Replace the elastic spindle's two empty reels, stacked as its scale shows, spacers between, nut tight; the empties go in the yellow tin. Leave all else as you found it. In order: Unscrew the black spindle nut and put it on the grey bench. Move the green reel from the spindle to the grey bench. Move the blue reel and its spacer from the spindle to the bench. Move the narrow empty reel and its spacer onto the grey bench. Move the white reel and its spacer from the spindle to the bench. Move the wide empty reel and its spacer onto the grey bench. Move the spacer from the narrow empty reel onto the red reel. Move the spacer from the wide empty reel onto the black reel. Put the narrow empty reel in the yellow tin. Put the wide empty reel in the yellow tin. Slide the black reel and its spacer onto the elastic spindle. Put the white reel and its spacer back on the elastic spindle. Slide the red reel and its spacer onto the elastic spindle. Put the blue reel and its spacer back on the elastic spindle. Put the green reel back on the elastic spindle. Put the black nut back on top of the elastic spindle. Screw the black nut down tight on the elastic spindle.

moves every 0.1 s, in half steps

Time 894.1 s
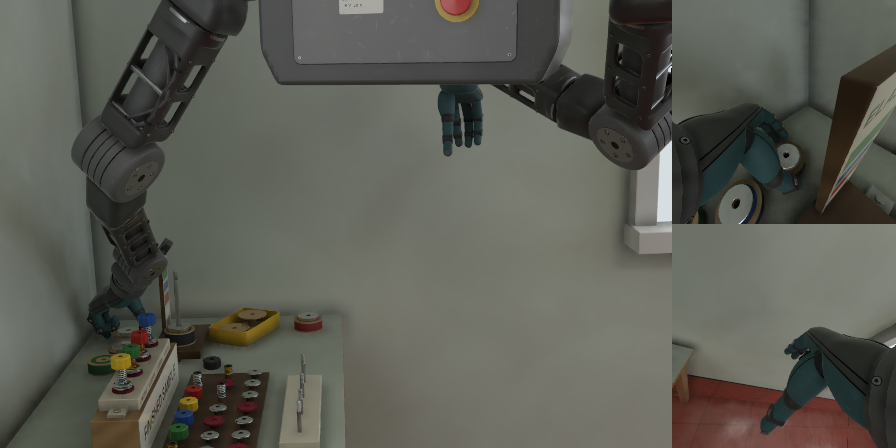C512 R551557659501600501533499595096t515488623i521606624m504606625r487607622e602540573 L396643676514591539594500465066t515493625i523413626m506413626r490460566e424547575

hold
hold
Lt500497500i500504500m500505500
hold
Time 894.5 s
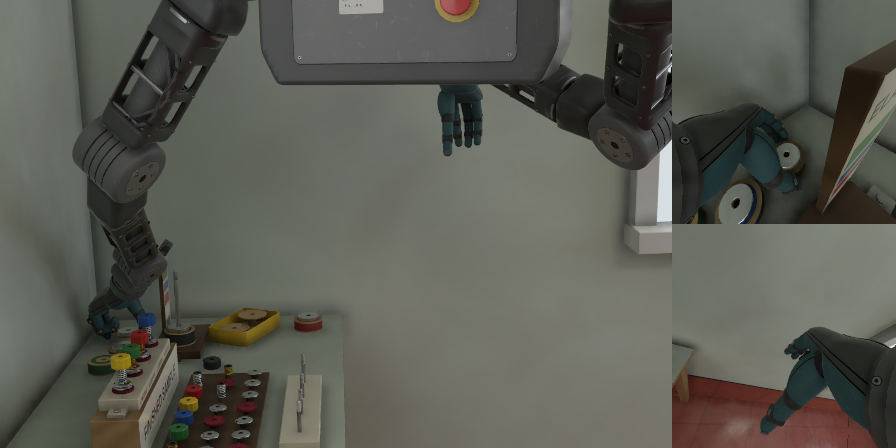C512 R551557659501600501533499595096t515488623i521606624m504606625r487607622e602540573 L396643676514591539594500465063t515492625i523415626m506415626r490460566e424547575

Lt500496500i500504500m500505500
Lt500497500i500504500m500505500
Lt500497500i500505500m500505500
Lt500497500i500505500m500505500
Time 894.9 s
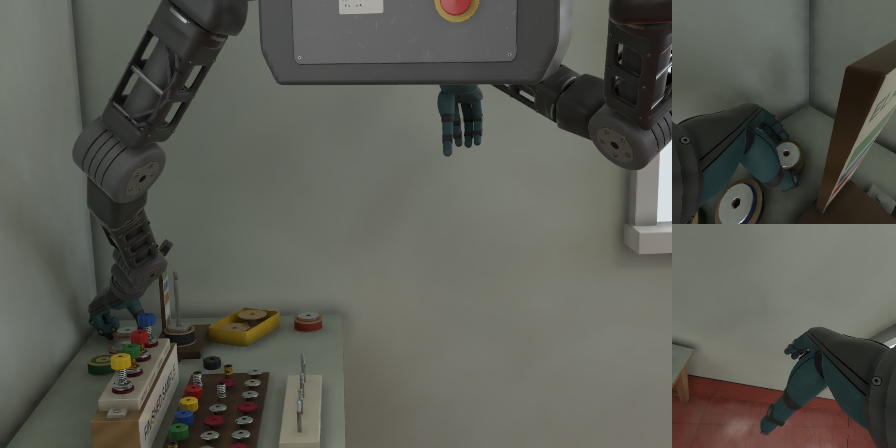C512 R551557659501600501533499595096t515488623i521606624m504606625r487607622e602540573 L396643676514591539594500465053t515489625i523420626m506421626r490460566e424547575

Lt500496500i500505500m500505500
Lt500501500i500505500m500501500
Lt500499500i500501500m500501500
Lt500494499i500502499m500503499r500500499
Lt500489499i500503499m500505499r500500497
Lt500487498i500505499m500506498
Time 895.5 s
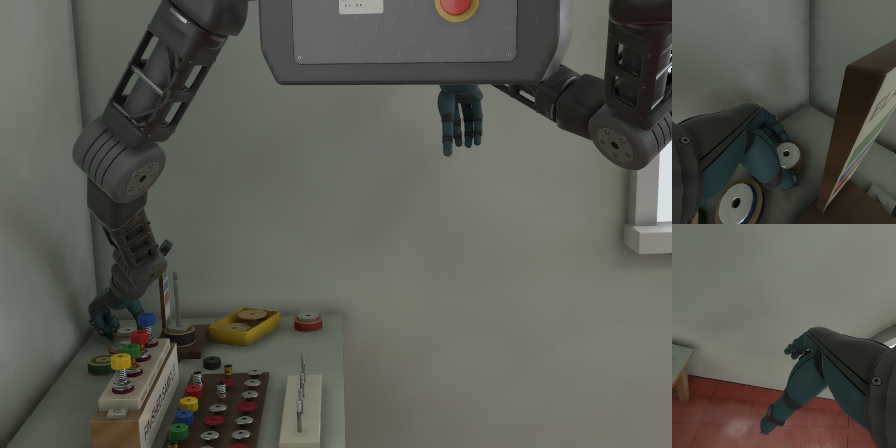C512 R551557659501600501533499595096t515488623i521606624m504606625r487607622e602540573 L396643676514591539594500465050t515487624i524423625m506423625r490460564e424547575

L500496500t500489499r500500497
L500474500t501488499i499507500m500507499r500500497
L498446500i499507499m500507499
L498416500r500500497e442460466
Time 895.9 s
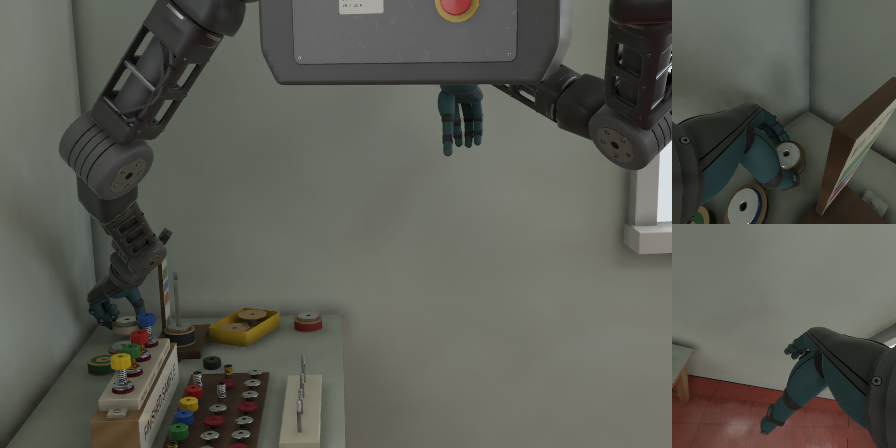C512 R551557659501600501533499595096t515488623i521606624m504606625r487607622e602540573 L396638676514591539594500465049t515487624i524424626m506423625r490460561e420545572

L502398498e432448463
L508388497t501487499r500499497e434442463
L515388492e442442466
L526388487e452444468
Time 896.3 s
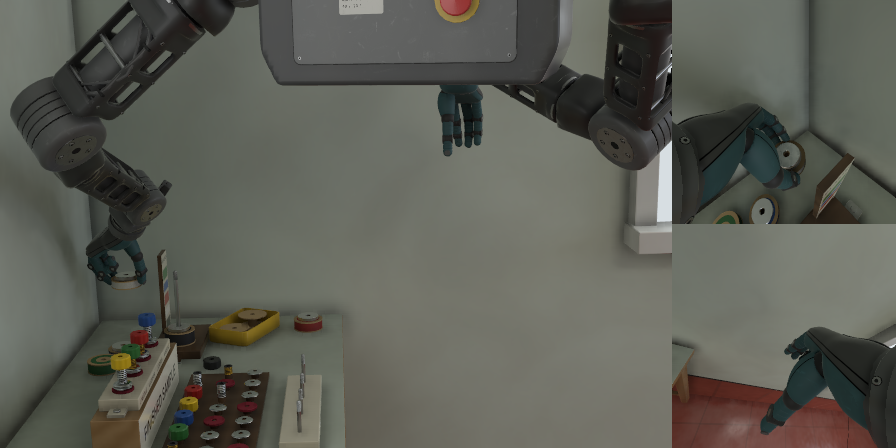C512 R551557659500600501533499595096t515488623i521606624m504606625r487607622e602540573 L399613674514591539594500465049t515488624i524424625m506424625r490459558e407534564

L535394480r500499498e462452467
L554412471e474466464
L571434463e486482466
L584474456e504506470
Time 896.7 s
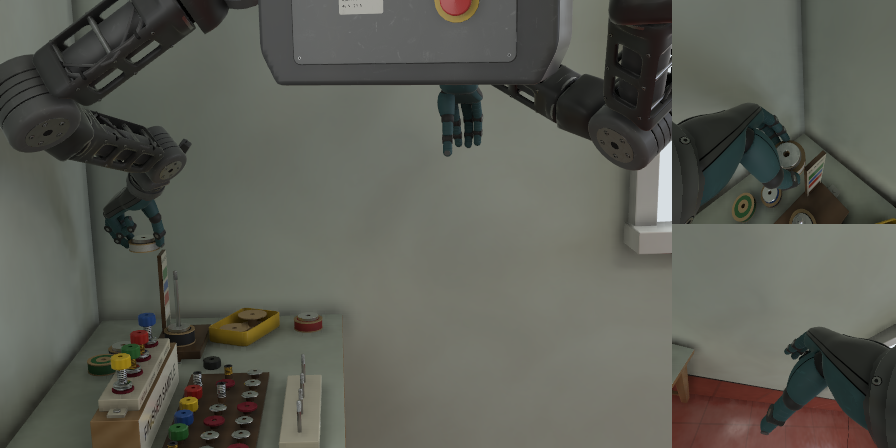C512 R551557659500600501533499595096t515488623i521606624m504606625r487607622e602540573 L411596668514591539594500465049t515488624i524424625m506424625r490458556e401526557

L587512455e517524476
L569536465e522530485
L543540479e521526493
L517528492e512516498
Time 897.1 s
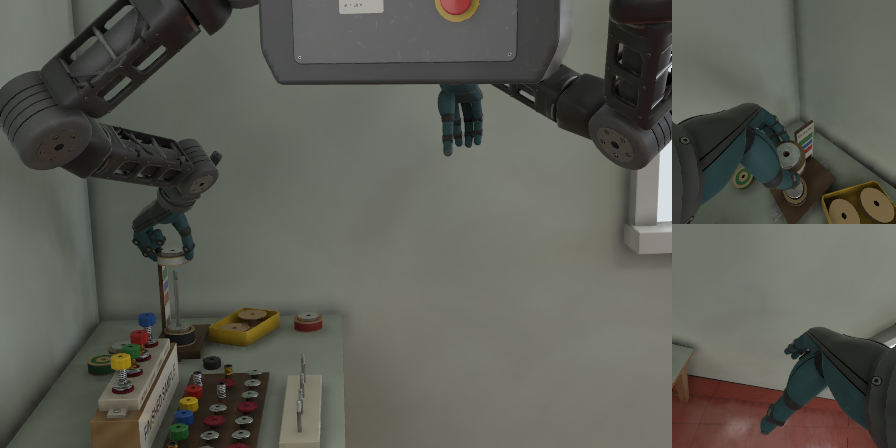C512 R551557659501600501533499595096t515488623i521606624m504606625r487607622e602540573 L423602662514591539594500465049t515488624i524424625m506424625r490458556e405532553

L506512497e504506499
hold
hold
L498508502498500500500
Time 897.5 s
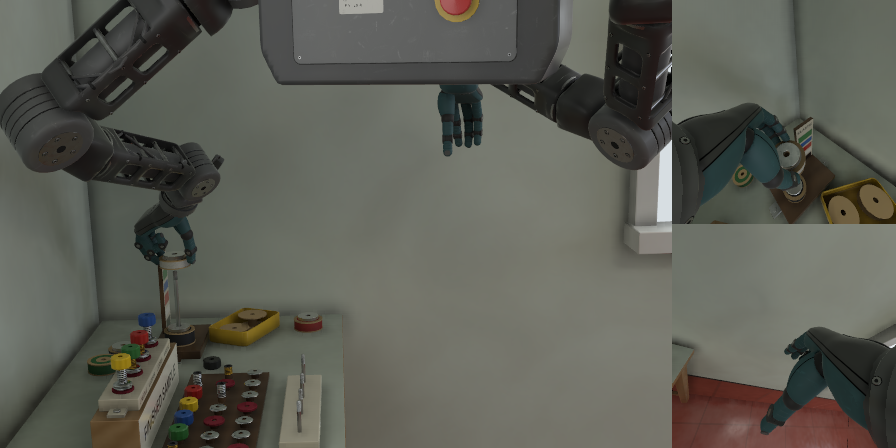C512 R551557659501600501533499595096t515488623i521606624m504606625r487607622e602540573 L424604661515591539594500465049t515488624i524424625m506424625r490458556e406532553

L496514501494500501500
L498518502
L500516500
hold
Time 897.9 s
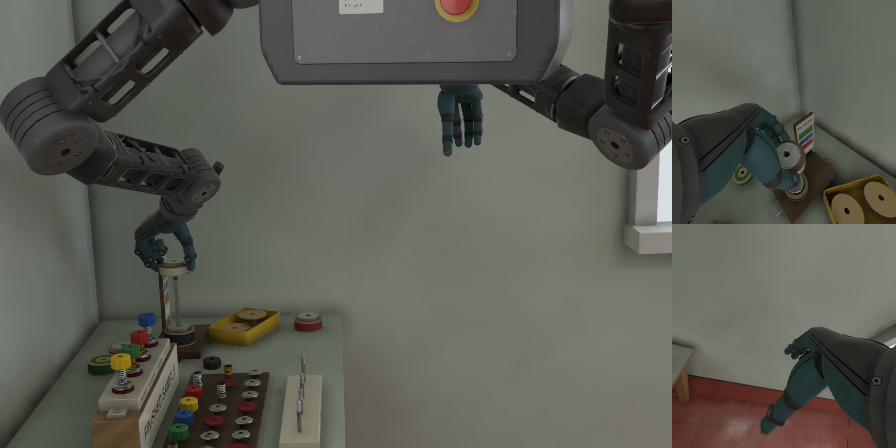C512 R551557659501600501533499595096t515488623i521606624m504606625r487607622e602540573 L423607661514592536594500465049t516488625i524424625m506424625r490458556e407534555

L500504500
hold
hold
L500512500
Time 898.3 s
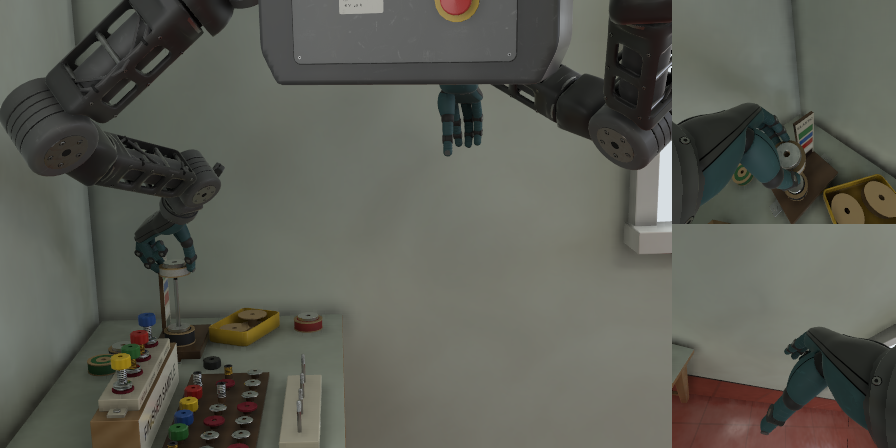C512 R551557659501600501533499595096t515488623i521606624m504606625r487607622e602540573 L423607661514592536594500465049t516488625i524424625m506424625r490458556e407534555

L500524500
L500524500
L500512500
hold
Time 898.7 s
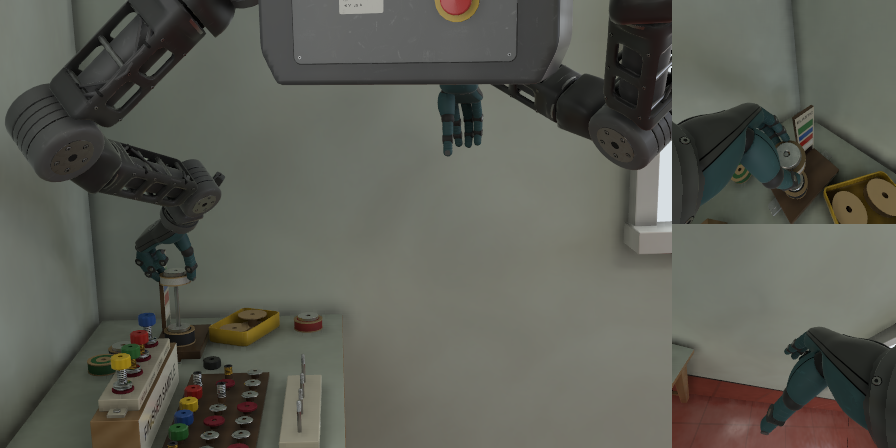C512 R551557659501600501533499595096t515488623i521606624m504606625r487607622e602540573 L423611661514592536594500465049t516488625i524424625m506424625r490458556e409536555

L500500500
hold
hold
L500520500e503506506
L502542500e513514508
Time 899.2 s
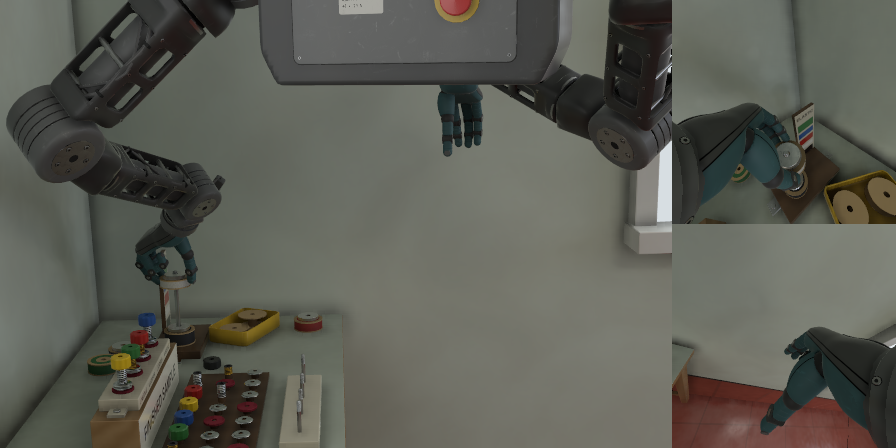C512 R551557659501600501533499595096t515488623i521606624m504606625r487607622e602540573 L423614661514592536594500465049t516488625i524424625m506424625r490458556e409536555

L502556500e521522509
L502558500e525526507
L500560500e527528508
L502558500e527526508
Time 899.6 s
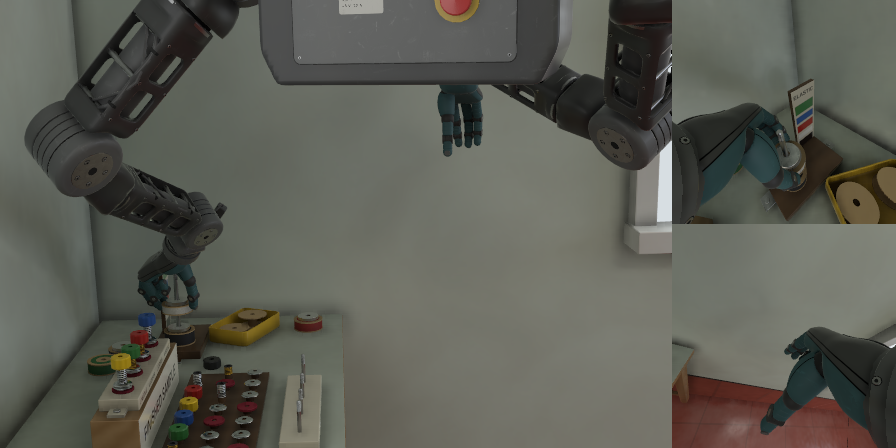C512 R551557659501600501533499595096t515488623i521606624m504606625r487607622e602540573 L423626661514592536594500465049t516488625i524424625m506424625r490458556e414541557

L502548498e523520509
L502534500t501490499i499504500m500505499r500499500
L502518500t500497500i500501500m500502500
Lt500501500i500499500m500499500r500501500
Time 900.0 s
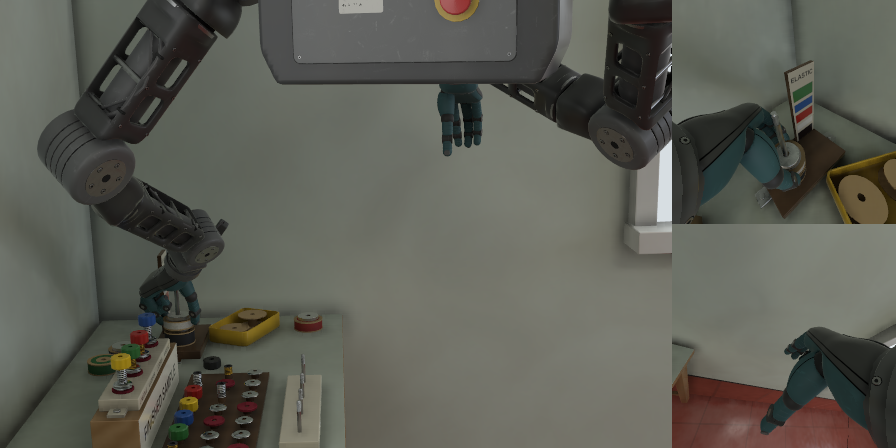C512 R551557659501600501533499595096t515488623i521606624m504606625r487607622e602540573 L423632661514592537594500465050t515488624i524423625m506423625r490457556e417544558

Lt500503500i500497500m500497500r500501500
Lt500505500i500495500m500495500
Lt500507500i500491500m500490500r500501504
Lt500502500i500493500m500493500r500501506
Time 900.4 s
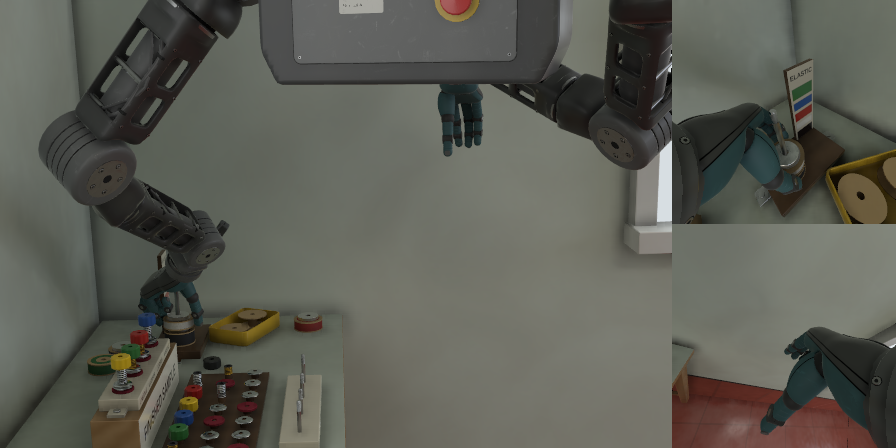C512 R551557659501600501533499595096t515488623i521606624m504606625r487607622e602540573 L424633661514592537594500465064t515494625i524416625m506415626r490459558e418545558

Lr500500507
Lr500501506
hold
Lm500501500
Lr500500501
hold
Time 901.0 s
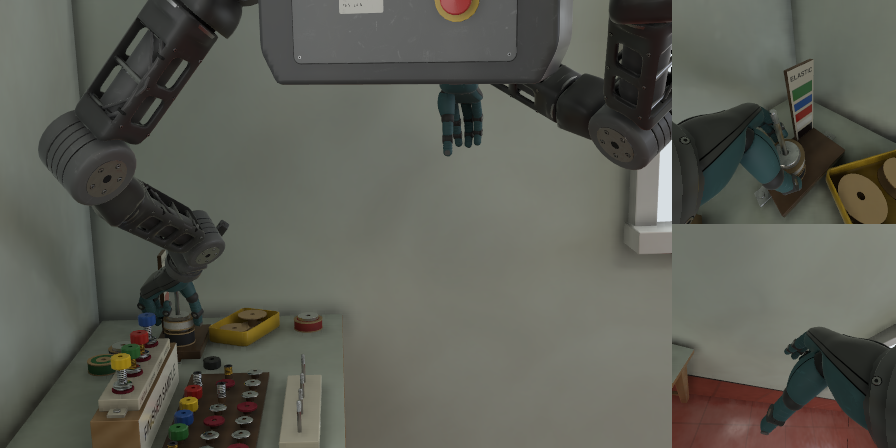C512 R551557659501600501533499595096t515488623i521606624m504606625r487607622e602540573 L424632661514592536594500465064t515493624i524414625m506414625r490460566e418545558

L500494500t500501500i500499500m500499500
L498470500
L496438499
L496408501e457460488
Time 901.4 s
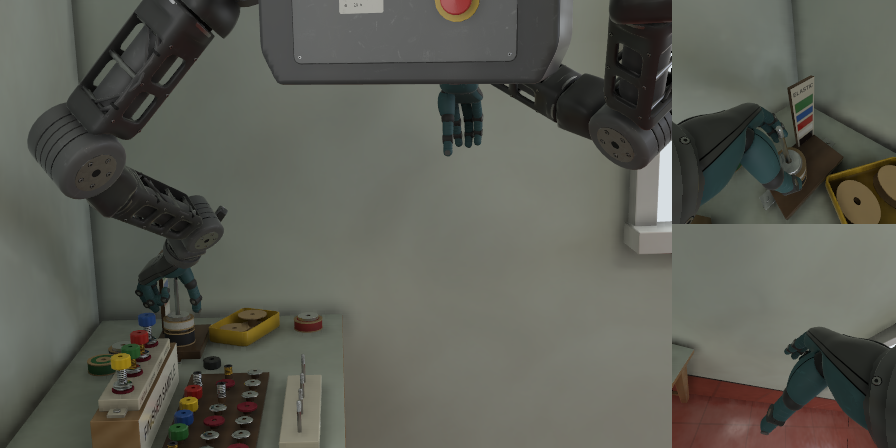C512 R551557659501600501533499595096t515488623i521606624m504606625r487607622e602540573 L423624661514592537594500465066t515494624i524413625m506413625r490460566e415542557

L501394504e453454492
L519398512e465464504
L542416522500504500500e486482516
L572460534500512500500e510508532
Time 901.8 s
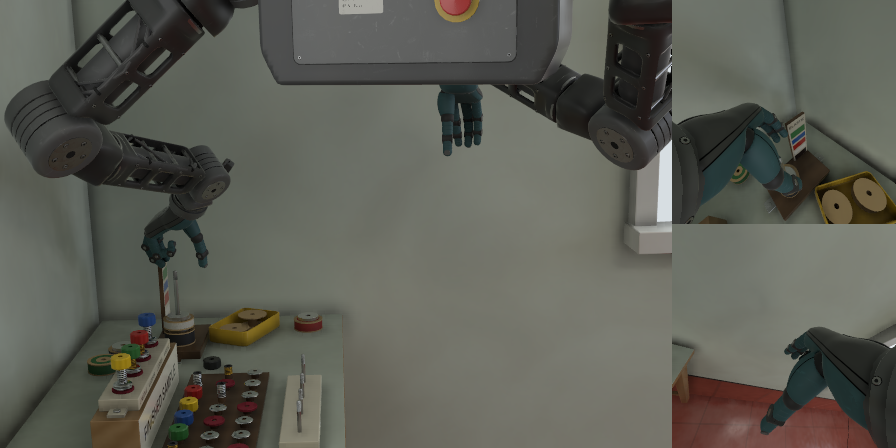C512 R551557659500600501533499595096t515488623i521606624m504606625r487607622e602540573 L427606663514592536593500464066t515494624i524413625m506413625r490460566e408535557

L593502544500520498500e529530544
L601530547502526498500e540538550
L601542547502530498500e544538546
L597550545502532498500e547536544
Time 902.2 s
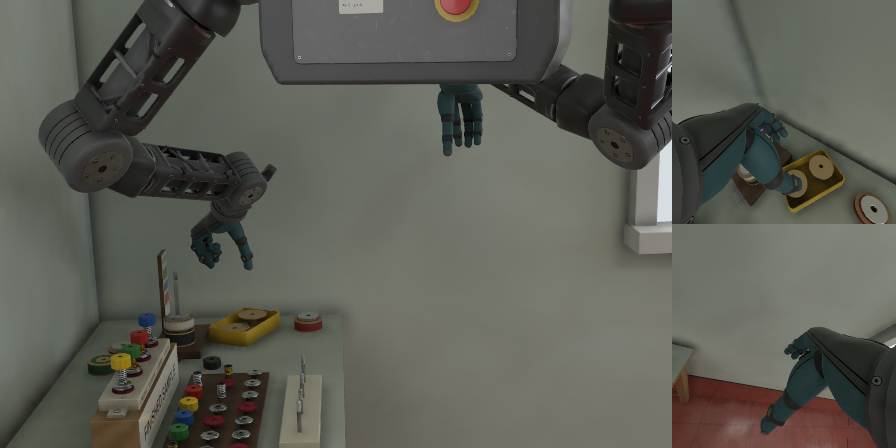C512 R551557659501600501533499595096t515488623i521606624m504606625r487607622e602540573 L450611674522592533584500446066t515494624i524413625m506413625r490460566e415542567

L593554544502532498500e551534545
L591558544502530498500e555532543
L589560542502530498500
L588566540502526498500
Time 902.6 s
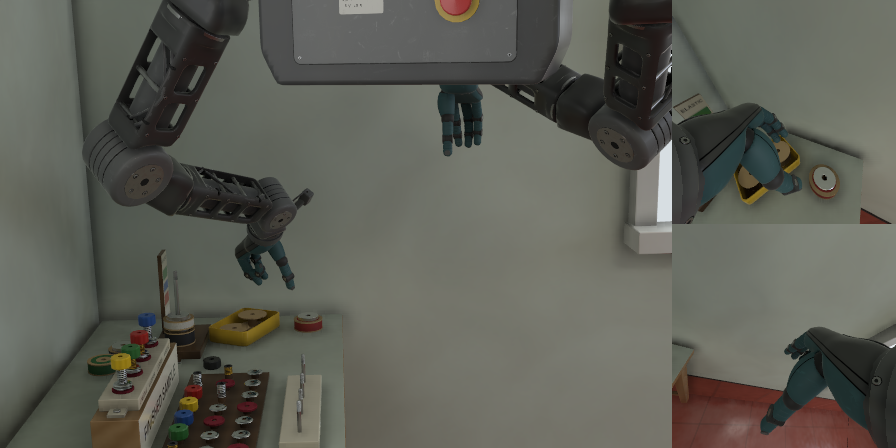C512 R551557659501600501533499595096t515488623i521606624m504606625r487607622e602540573 L467622682529591530572500431066t515494624i524413625m506413625r490460566e427549576

L582566537502520500500
L565560529500512500500
L542546520
L517528508
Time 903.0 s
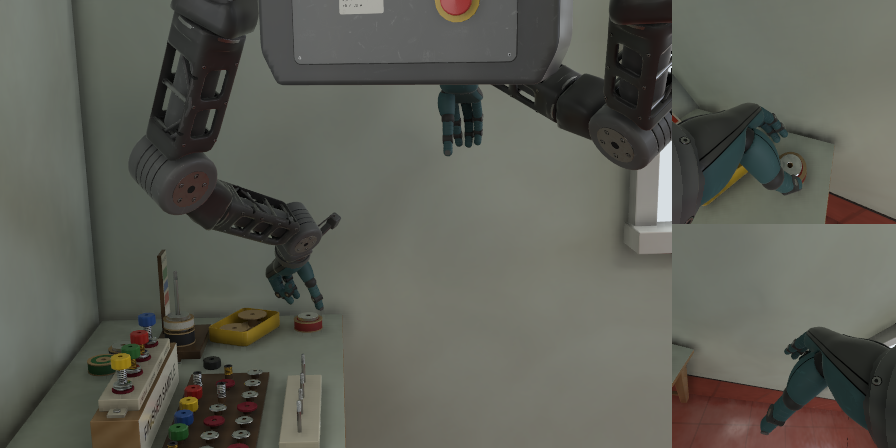C512 R551557659501600501533499595096t515488623i521606624m504606625r487607622e602540573 L480635689531591527565500424066t515494624i524413625m506413625r490460566e441554583

L506510501
hold
hold
L498524500
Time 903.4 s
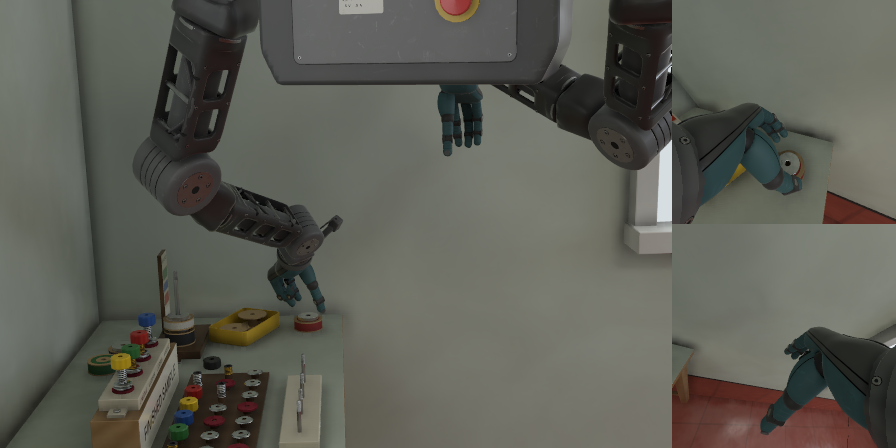C512 R551557659501600501533499595096t515488623i521606624m504606625r487607622e602540573 L481636689531591527565500424066t515494624i524413625m506413625r490460566e442554584

L498546498t500495500i500505500m500505500
L501542496
L498522498i500505500m500505500
L498510500t500496500i500505500m500505500
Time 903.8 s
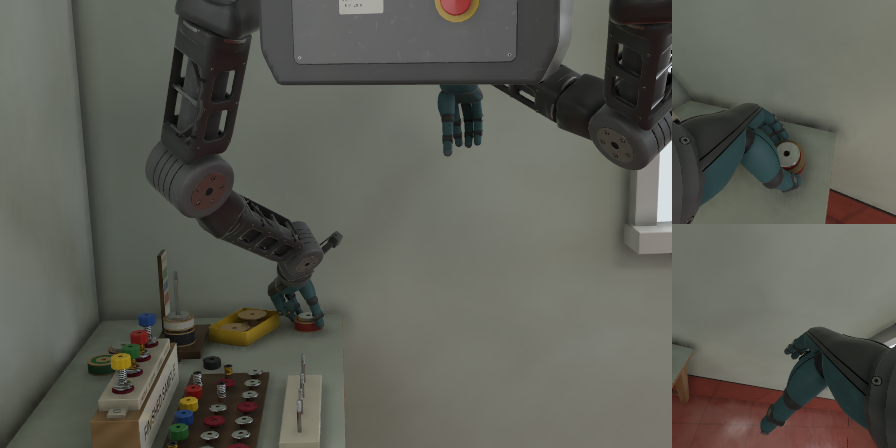C512 R551557659501600501533499595096t515488623i521606624m504606625r487607622e602540573 L480643688531591527565500424056t515489624i524418625m506418626r490460566e447555585

L500506500t500496500i500505500m500505500
Lt500496500i500505500m500505500
L500500500t500501500i500505500m500501500
L498496500t500498500i500501500m500501500
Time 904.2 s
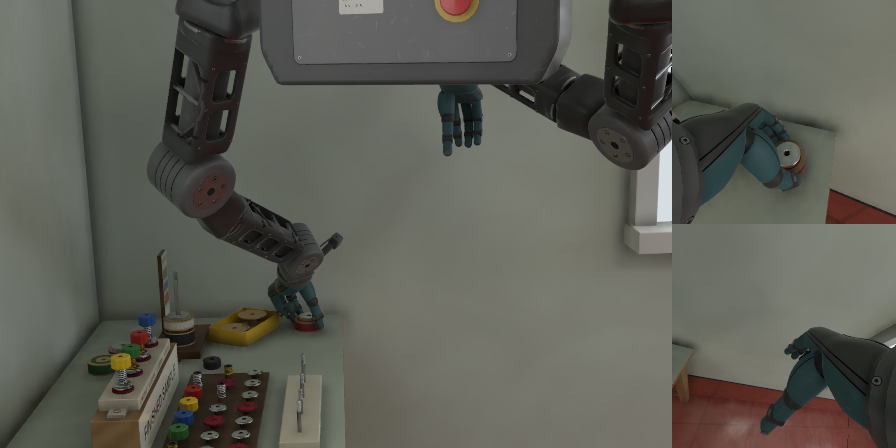C512 R551557659501600501533499595096t515488623i521606624m504606625r487607622e602540573 L480643688531591527565500424052t515489625i524423625m506422626r490460566e447556585

L500494500t500492499i500501500m500503499r500500499
L500490500t500486499i500503500m500505499r500500497e488496502
L500486500i499505500
L498478502t501488499i499507499m500508498r500500497
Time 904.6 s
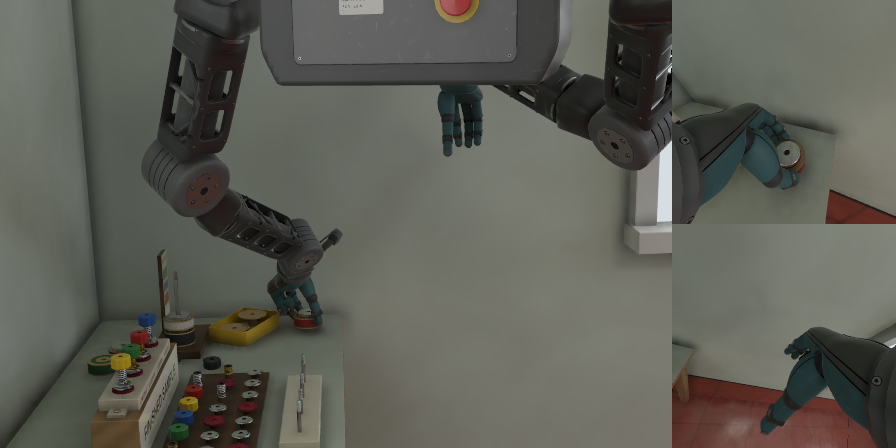C512 R551557659501600501533499595096t515488623i521606624m504606625r487607622e602540573 L480641688531591527566500424049t515486624i524422626m506422626r490460563e445555585

L500476500r500500497
L500484500
L500494500t501487498r500500497
hold
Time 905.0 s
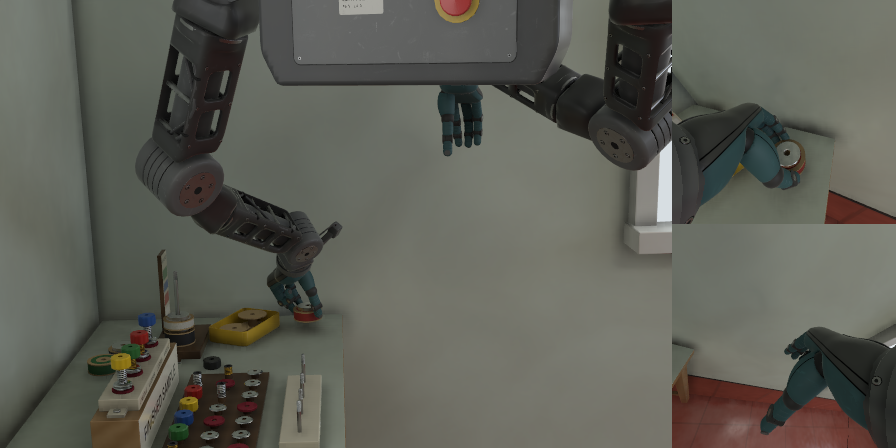C512 R551557659501600501533499595096t515488623i521606624m504606625r487607622e602540573 L480638688531591527565500424049t516486624i524423625m506423625r490460559e443555584

Lr500499497
L498496500
L491482495
L475466489t500487499r500499499
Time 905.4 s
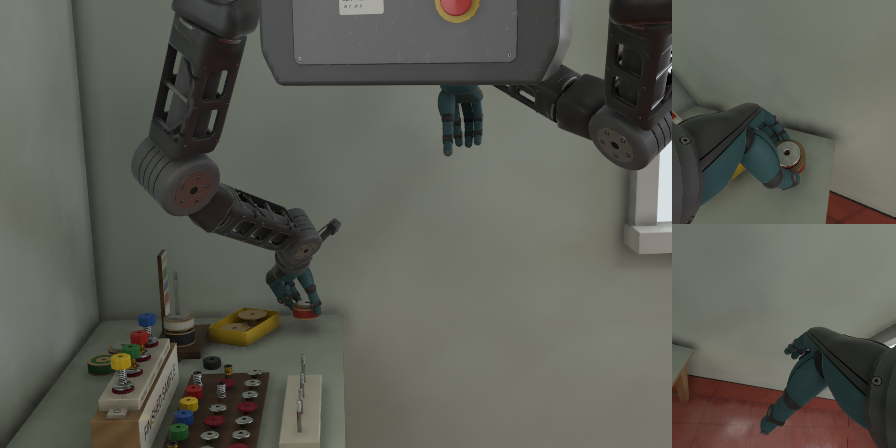C512 R551557659501600501533499595096t515488623i521606624m504606625r487607622e602540573 L479636687531591527565500424049t516486624i524423625m506423625r490459557e442554583

L450452479500494500500
L433446471500490500500
L424442464500482500500m500506499r500499499e428470462
L422442464498478500500
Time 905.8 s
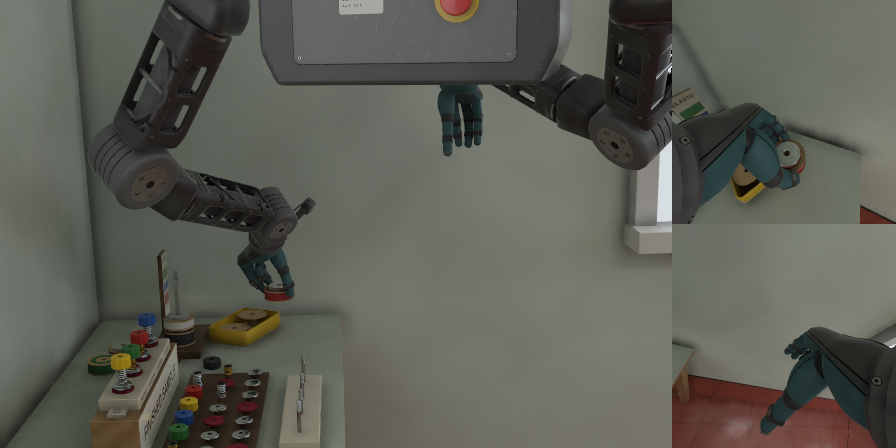C512 R551557659500600501533499595096t515488623i521606624m504606625r487607622e602540573 L466624681529591530572500431049t515486625i524423625m506423625r490458556e428550576

L420442463498474500500
L420444463498470500500
L420446461500470502500
L418448461500470502500
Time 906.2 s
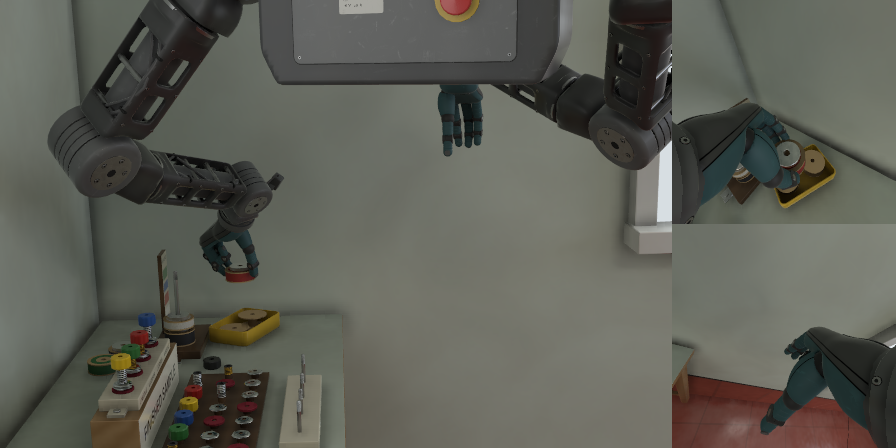C512 R551557659500600501533499595096t515488623i521606624m504606625r487607622e602540573 L449612673522591535585500447049t515486625i524423625m506423625r490457556e418544568

L416448461498472502500e456464464
L416450461498474500500e456460466
L416456461500478500500e458458464
L418468461500482502500
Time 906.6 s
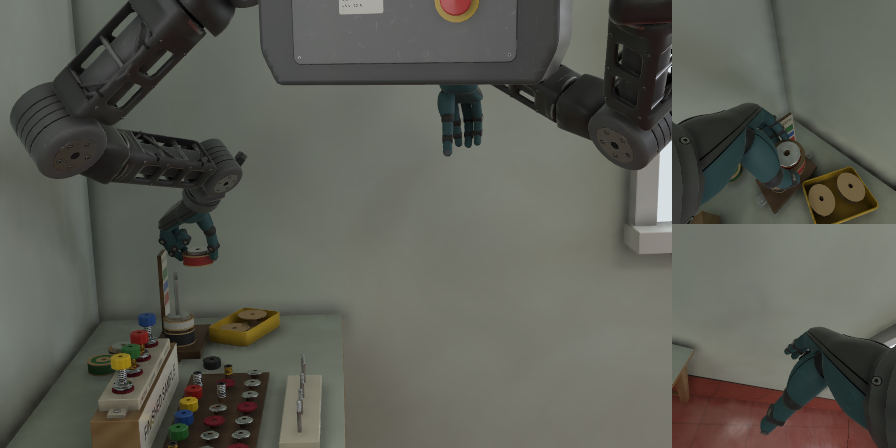C512 R551557659500600501533499595096t515488623i521606624m504606625r487607622e602540573 L431602665516592537593499463049t515486625i524423625m506423625r490457556e408536560

L433488469
L456506480
L479512489
hold
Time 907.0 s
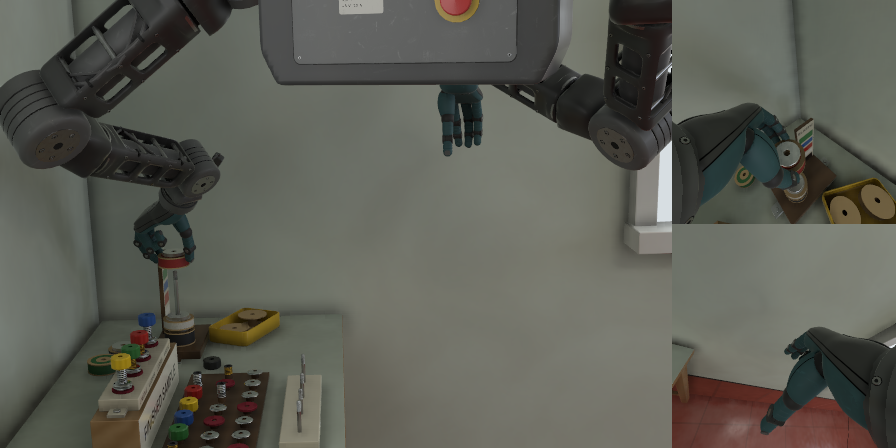C512 R551557659500600501533499595096t515488623i521606624m504606625r487607622e602540573 L424603661514592537594500465049t515486625i524423625m506423625r490457556e405531554

hold
Lt502487498
hold
hold
L500508502
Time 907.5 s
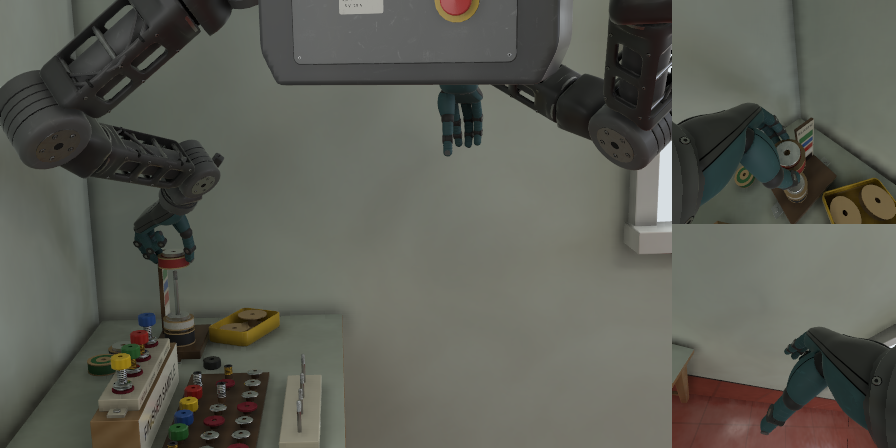C512 R551557659501600501533499595096t515488623i521606624m504606625r487607622e602540573 L424603661514592537594500465049t516486624i524423625m506423625r490457556e405531554

L500516502
L502518500
L502516500
L500510500
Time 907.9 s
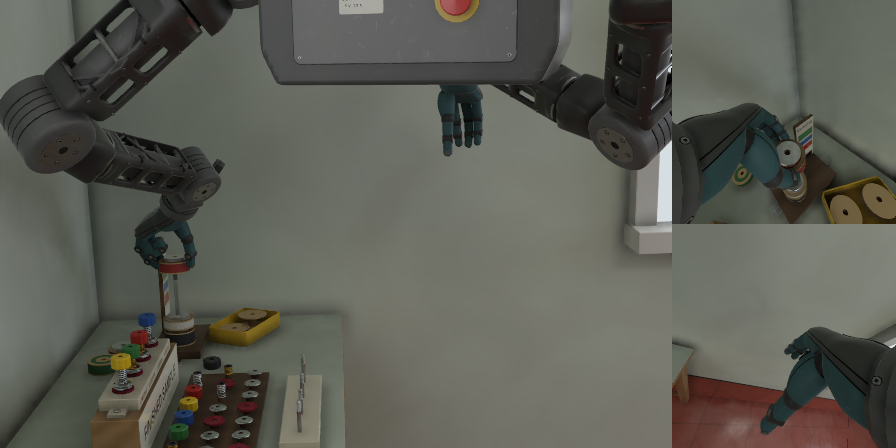C512 R551557659501600501533499595096t515488623i521606624m504606625r487607622e602540573 L424606661514592538594500465049t516486624i524423625m506423625r490457556e406533555

hold
Lt498487499
hold
L500504498
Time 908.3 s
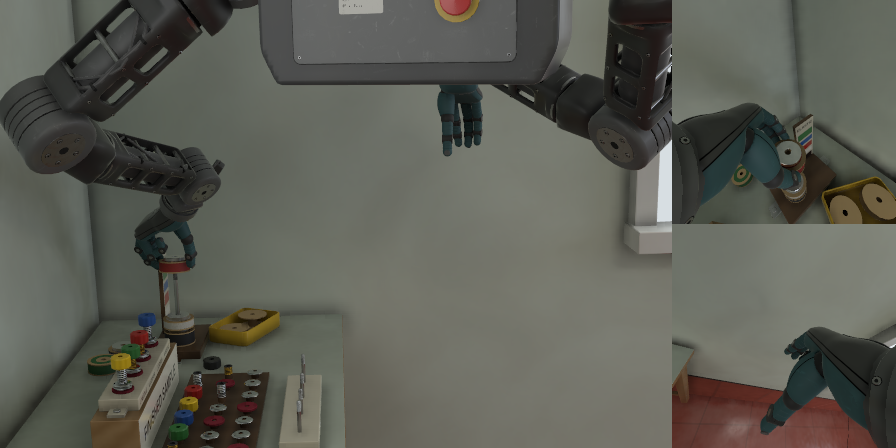C512 R551557659501600501533499595096t515488623i521606624m504606625r487607622e602540573 L424606662514592538594500465049t517487624i524423625m506423625r490457556e406533555

L501494496e494492503
L500484498e490488503
L500484500
hold
